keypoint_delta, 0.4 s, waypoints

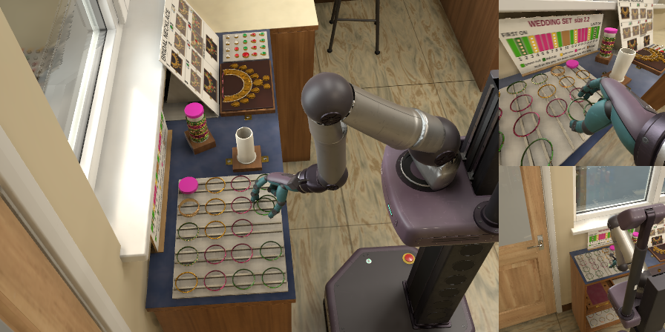R -39 1227 832, -49 82 -30, -61 -7 79, 55, tips 16 12 125, 24 80 125, 6 84 126, -10 41 62, -21 40 56. Base. Camera 1297, -5 78 62, 100 6 0

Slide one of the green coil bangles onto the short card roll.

R473418630458498541508500534t500503500i500500500m500497500r500499500l500500500
